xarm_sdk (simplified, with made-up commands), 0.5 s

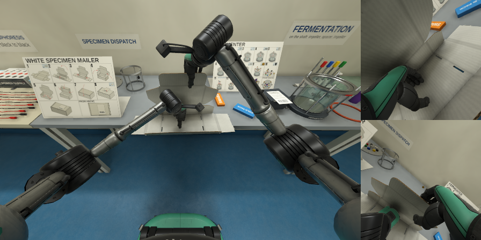R 563 -34 1062, 21 2 -98, 97 11 21, 35, tips 15 24 124, 21 75 126, 4 73 125, -13 70 121, -27 69 109. L 549 -4 839, -8 0 -100, -97 22 8, 40, tips 15 -18 125, 21 -72 125, 5 -73 125, -12 -77 122, -28 -78 109. Base. Head 0 40. Camera 136 0 1297, 68 0 -73, 0 -100 0
right.set_servo_cartesian([563.5, -34.0, 1062.0, 168.1, 0.2, 96.6])
right.set_gripper_position(312)
right.move_thumb(15.4, 23.6, 124.4)
right.move_index(20.8, 75.2, 125.5)
right.move_middle(3.7, 72.6, 125.2)
right.move_ring(-12.6, 69.7, 121.5)
right.move_little(-27.3, 69.3, 109.0)
left.set_servo_cartesian([548.9, -4.5, 839.1, 175.6, -1.0, -102.9])
left.set_gripper_position(357)
left.move_thumb(15.3, -17.5, 124.6)
left.move_index(21.3, -72.4, 125.2)
left.move_middle(4.5, -73.4, 124.9)
left.move_ring(-12.5, -76.6, 121.7)
left.move_little(-27.6, -78.3, 109.2)
base.move(0.0, 0.0, 0.0)
head.move(0.0, 40.0)

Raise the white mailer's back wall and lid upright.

right.set_servo_cartesian([588.3, -15.3, 1065.2, 169.3, 0.6, 96.6])
right.set_gripper_position(254)
right.move_thumb(14.6, 31.2, 124.4)
right.move_index(20.9, 75.3, 125.5)
right.move_middle(3.7, 73.9, 125.2)
right.move_ring(-12.6, 70.2, 121.5)
right.move_little(-27.5, 62.8, 109.0)
left.set_servo_cartesian([554.9, -4.6, 830.5, 174.4, -1.0, -104.1])
left.set_gripper_position(438)
left.move_thumb(15.1, -16.8, 124.3)
left.move_index(21.3, -83.8, 125.9)
left.move_middle(4.1, -79.1, 126.8)
left.move_little(-27.6, -78.4, 109.2)
base.move(0.1, 0.0, 0.0)
